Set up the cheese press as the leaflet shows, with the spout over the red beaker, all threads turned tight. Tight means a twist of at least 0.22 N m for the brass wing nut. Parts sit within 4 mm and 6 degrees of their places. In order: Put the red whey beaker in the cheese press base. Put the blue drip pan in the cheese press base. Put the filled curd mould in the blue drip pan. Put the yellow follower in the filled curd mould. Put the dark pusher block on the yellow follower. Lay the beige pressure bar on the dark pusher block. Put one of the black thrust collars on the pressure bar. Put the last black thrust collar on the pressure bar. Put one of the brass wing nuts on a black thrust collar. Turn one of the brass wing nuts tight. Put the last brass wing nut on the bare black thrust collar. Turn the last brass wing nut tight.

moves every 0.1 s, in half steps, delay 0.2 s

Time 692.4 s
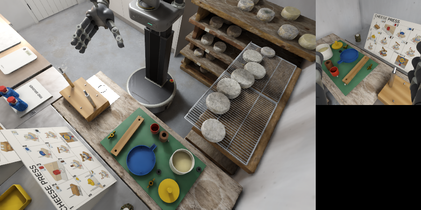C562 R441618383503530405401510500152t500408676i530590678m500590678r470590678e478519496

hold
B500500503
B500500510
B500500521
R502500498 B500500532
B500500542
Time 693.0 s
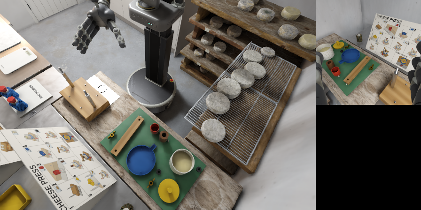C562 R444618382505530405401511498152t500408676i530590678m500590678r470590678e478519495

B500500550
R502500500 B500500558
B500500564
B500500570
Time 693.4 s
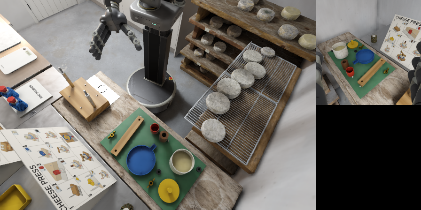C562 R467618375520530407402511482152t500408676i530590678m500590678r470590678e483519493

B500500574
B500500577
B500500578
B500500578
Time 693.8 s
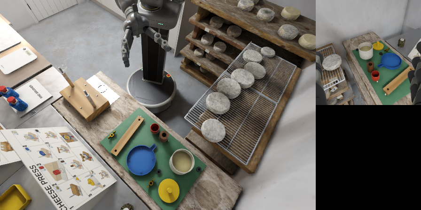C562 R495618372538530412408510463152t500408676i530590678m500590678r470590678e487519491

B500500578
B500500575
B500500571
B500500565
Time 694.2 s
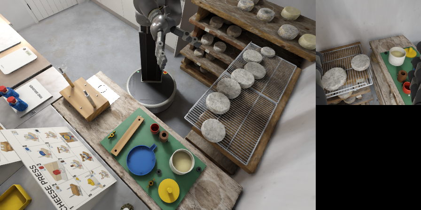C562 R534618377560530426420510440152t500408676i530590678m500590678r470590678e496519490

B500500558
B500500551
B500500543
B500500533
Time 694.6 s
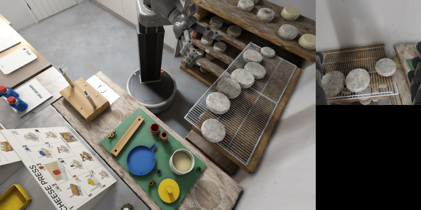C562 R557618386571530436431510428152t500408676i530590678m500590678r470590678e500519490

R498500500 B500500522
B500500512
R497500497 B503500504
B512500500
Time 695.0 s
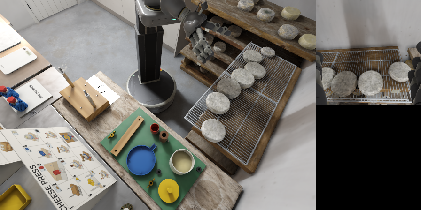C562 R569618392577530443438510422152t500408676i530590678m500590678r470590678e503519491

R500500498 B526500499
B539500499
B549500499
B556500500
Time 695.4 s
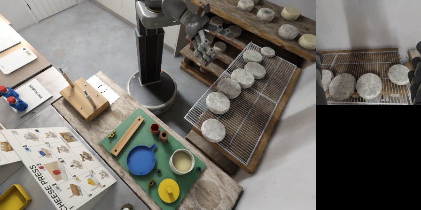C562 R572617382577530443438510422152t500408676i530590678m500590678r470590678e507519481

B559500500
B559500500
B555500499
B546500499
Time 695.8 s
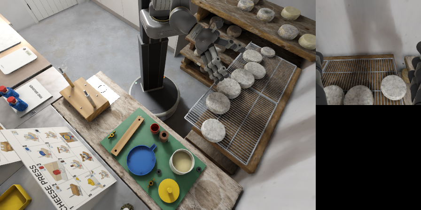C562 R579618361577530443438510422152t500408676i530590678m500590678r470590678e513519463

B535500500
B522500500
hold
hold
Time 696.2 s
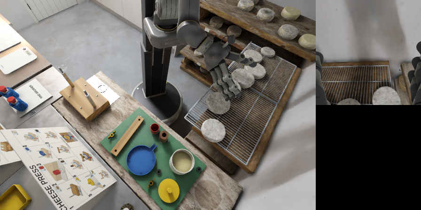C562 R585618342577530443438511422152t500408676i530590678m500590678r470590678e520519441

R495498503 B500500500
R481500494
R465502482502500502500
R441498477505502507500
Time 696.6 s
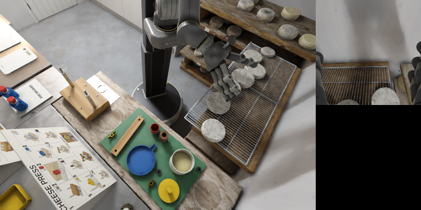C562 R584618342577530443438510422152t500408676i530590678m500590678r470590678e519519441

R422494473507504514500
R413496467510506521500
R411498465513506523500
R409496464515506524500
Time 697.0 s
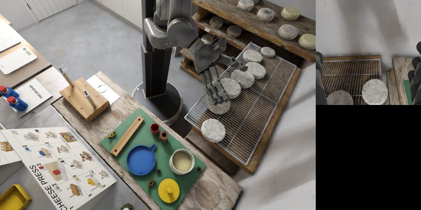C562 R570617337573538443436509424152t500408676i530590678m500590678r470590678e518519442

R409496464515508526500
R411496465515506526500
R411496465515506526500
R411498465515506524500
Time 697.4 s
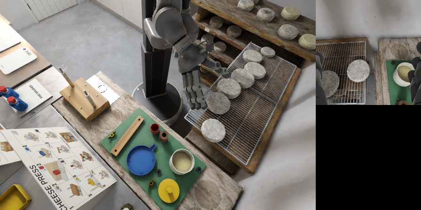C562 R550617329562556445431505428152t500408676i530590678m500590678r470590678e516519445

R411498465516506522500
R417498466514504519500
R425500470511502517500
R443500478
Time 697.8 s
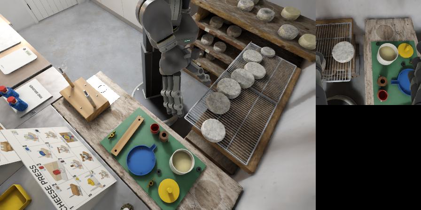C562 R530617321549571450428502431152t500408676i530590678m500590678r470590678e515519441

R462500486502502502500
R481500494
R494500499
hold
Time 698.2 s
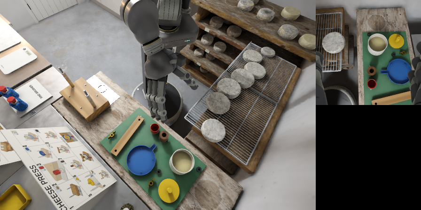C562 R519617317545576453427500432152t500408676i530590678m500590678r470590678e513521434

hold
R498520502t500508500i500492500m500492500r500492500
R493544505500502502500t500512500i500488500m500488500r500488500
R485570511500506502500t500511500i500489500m500489500r500489500
R478586518500510502500t500509499i500490499m500490499r500490499
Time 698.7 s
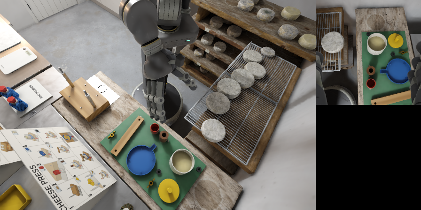C562 R518618317545576453427500432152t500410676i530588679m500588679r470588679e513521434

R471594520498512502500t500507499i500489499m500489499r500489499
R469596522498512502500t500507500i500489500m500489500r500489500
R469600522500514502500t500506500i500488500m500488500r500488500
R471600522500514502500t500507500i500488500m500488500r500488500
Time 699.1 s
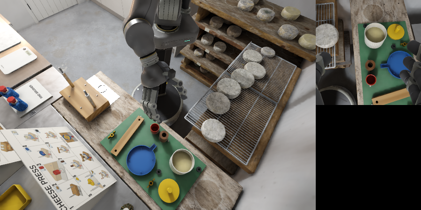C562 R513639321540576449422499437123t500424676i530570678m500570678r470570678e511523426

R469598522499514504500t500508499i500488500m500488500r500488500
R469598522499514504500t500509499i500488500m500488500r500488500
R471598520500514502500t500509499i500488500m500488500r500488500
R472598518500514502500t500510500i500495500m500495500r500495500
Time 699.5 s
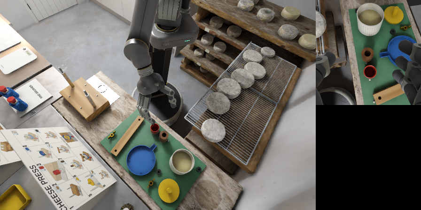C562 R507658325534576445417497444103t500431676i530557678m500557678r470557678e508527417

R477594513500512502500t500511500i500496500m500496500r500496500
R482588508500510502500t500511500
R492568500t500511500
R499546494500502502500t500504500i500496500m500496500r500496500
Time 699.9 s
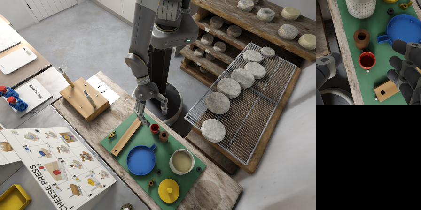C562 R500682329528577442412496453081t500443676i530547678m500547678r470547678e503539397

R501522494t500502500i500499500m500499500r500499500
R502506498t500505500i500498500m500498500r500498500
Rt500503500i500501500m500501500r500501500
Rt500502500
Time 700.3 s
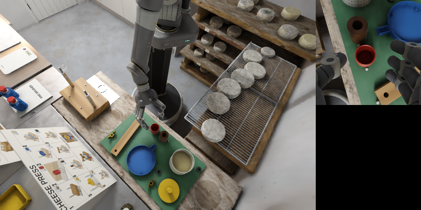C562 R500691328526577441411496455072t500450676i530545678m500545678r470545678e503544391

R500502498
R503516495
R504532489
R505542485
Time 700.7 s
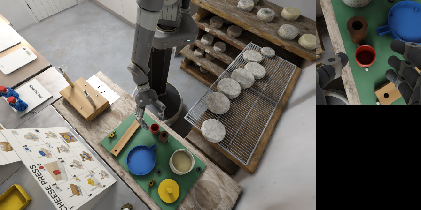C562 R500692328526577441411495455070t500452676i530545678m500545678r470545678e503545390

R507542485t500504500i500496500m500496500r500496500
R507534487t500512500i500488500m500488500r500488500
R506528491t500512500i500488500m500488500r500488500
R503516495t500512500i500488500m500488500r500488500
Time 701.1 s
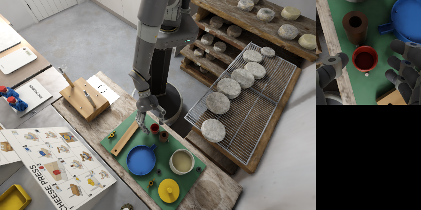C562 R501701324526577441411496455062t500456676i530541678m500541678r470541678e503553382

R503506497t500512500i500489500m500489500r500489500e495506497
R500502500t500503500i500499500m500499500r500499500
Rt500505498i500500499m500496498r500500499
Rt500509497i500499499m500493498r500499499
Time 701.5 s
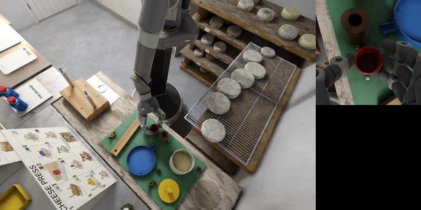C562 R502703324526577441411495455045t500465677i530529678m500534679r470529678e503555381

Rm500493498
R500496500t500511497i500495499m500490498r500495499
R500480500m500489498
R498462502m500488498
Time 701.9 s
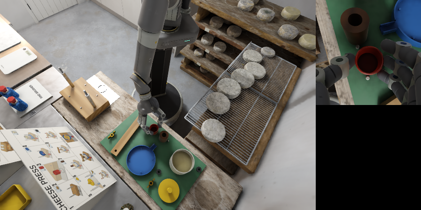C562 R502703324526577441411495455044t500467675i530528677m500535678r470528677e503555381

R488454510500502500500m500486498
R473456519500506500500i500499500m500486497
R450466532500512500500
R431476547500518500500
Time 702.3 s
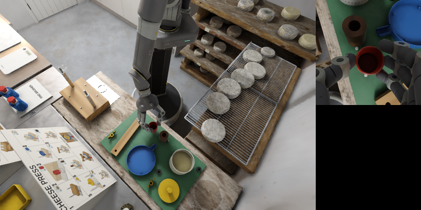C562 R499694326524577441410495457044t500468675i530525677m500535679r470526677e503547388

R419482556500522500500
R417486556498524500500e466486527
R416490558500526500500
R414488557500528500500
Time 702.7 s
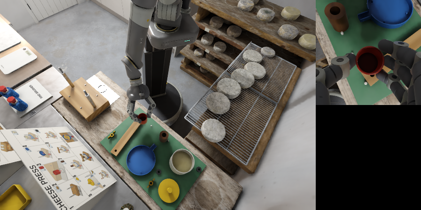C562 R482690337515576437404495472044t500468675i530524677m500535679r470526677e497543394

R416488558500530500500
R416492558500530500500
R415492555500530500500
R415494555500530500500
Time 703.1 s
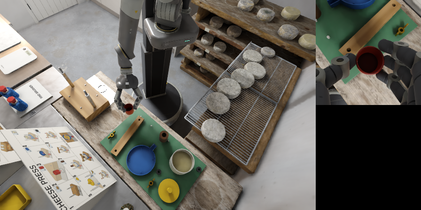C562 R463688350501576435400495494044t500468675i530524677m500535679r470526677e491541399

R414494557500532500500e470498518
R416496560500532500500e470498518
R419494563500530500500e474498517
R423494565502530500500e478498518
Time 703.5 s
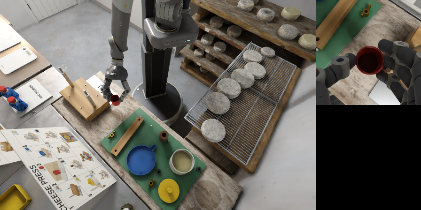C562 R443686363486576437402496517044t500468675i530524677m500535679r470526677e485540403

R428494571502530502500e477498520
R432496578500528502500
R442508580500526500500
R450522573500524500500
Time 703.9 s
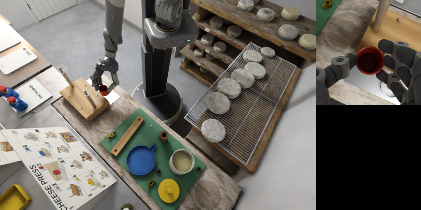C562 R427685378472576441408496538044t500468675i530524677m500535679r470526677e479540407

R463542558500520500500
R477556540502516500500
R487554522502512500500
R496544507e470544475
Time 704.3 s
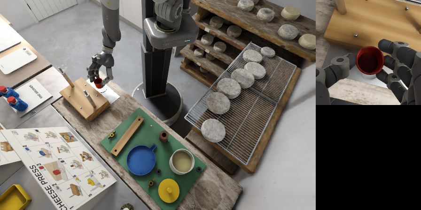C562 R419692391465576446414496551044t500468675i530524677m500535679r470526677e472545406

R500524502
R500506502
hold
hold
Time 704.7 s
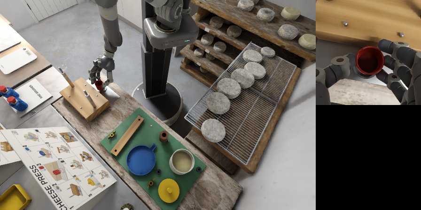C562 R417700393462576448416496554044t500468675i530524677m500535679r470526677e465555400

R502510500
R503522503
R504524501t500509499m500485496r500498500
R502518500t500507499m500489497
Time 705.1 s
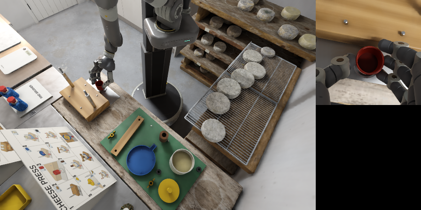C562 R418701393462577448416496554044t500468675i530524677m500535679r470526677e465555400

R500508500t500502499m500496499r500499500
R500504500t500500499i500501500m500501500r500501500
Rt500498499i500502500m500502500r500503500
Rt500497500i500504500m500503500r500504500
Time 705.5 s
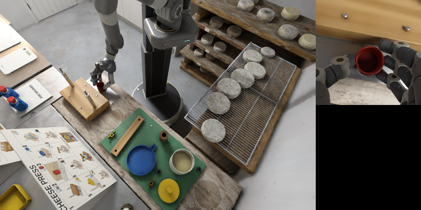C562 R418704393462576448416496554045t500467675i530524677m500535679r470526677e463559397

Rt500496500i500505500m500504500r500505500
Rt500491501i500513501m500507500r500512501
Ri500513501m500504500r500511501
Rr500509501
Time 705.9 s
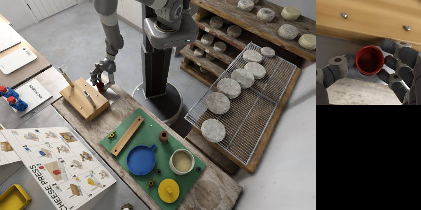C562 R418705393462577448416496554052t500463675i530529677m500539679r470531677e462560397

hold
R500496500
R505480507
R510462512
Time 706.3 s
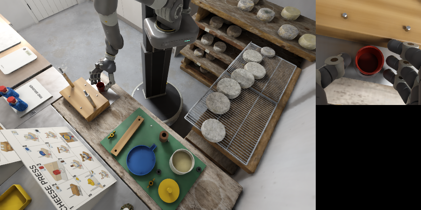C562 R418704393462577448416496554062t500457676i530540678m500542679r470541678e463560397

R511452506
R510452490500496500500t500496500i500505501m500503500r500504500e534446532
R513454458505486497500t500488500i500513501m500512500r500513500
R517458430509476494500t500480500i500520500m500520499r500520500
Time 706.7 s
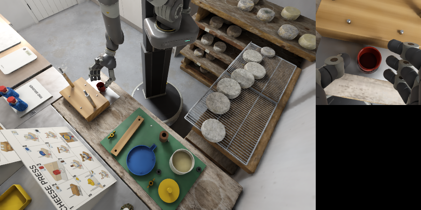C562 R420695393463576447415495553063t500456676i530542678m500543679r470542678e468550403

R534468417511468494500t500477500i500525500m500525500r500525500
R548478416513466495500t500474500i500526500m500526500r500521500
R557488422513466495500t500471500i500522500m500521500r500524500
R562494429513464495500t500478500i500516500m500515500r500521499e527482506
